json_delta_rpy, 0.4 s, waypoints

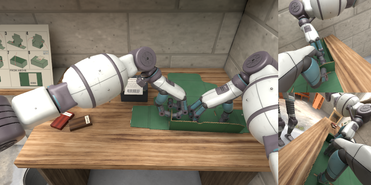R 744 -306 849, 2 -1 -100, -20 98 -2, 80, tips 21 10 154, 30 108 155, 6 112 155. L 719 -161 855, -19 -5 -98, -24 97 0, 0, tips 25 -49 132, 32 -66 134, 9 -56 79. Base. Camera 236 -166 1379, 73 20 -65, 25 -97 -1

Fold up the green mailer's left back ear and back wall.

{"right": {"position": {"x": -26.3, "y": -0.4, "z": -2.1}, "rotation": {"roll": 1.2, "pitch": 0.7, "yaw": -3.2}, "grip": 0.61, "thumb": {"thumb_x": -0.2, "thumb_y": 3.5, "thumb_z": -0.5}, "index": {"index_x": 0.0, "index_y": -4.6, "index_z": 0.0}, "middle": {"middle_x": 0.1, "middle_y": -6.8, "middle_z": -0.6}}, "left": {"position": {"x": -29.8, "y": -5.1, "z": -0.3}, "rotation": {"roll": 0.1, "pitch": 0.0, "yaw": -0.3}, "thumb": {"thumb_x": 2.7, "thumb_y": -12.8, "thumb_z": -7.0}, "index": {"index_x": -1.8, "index_y": 11.2, "index_z": -6.4}, "middle": {"middle_x": 0.0, "middle_y": 0.0, "middle_z": -0.1}}, "base": {"forward": 0.0, "left": -0.3, "turn_left": -0.1}}
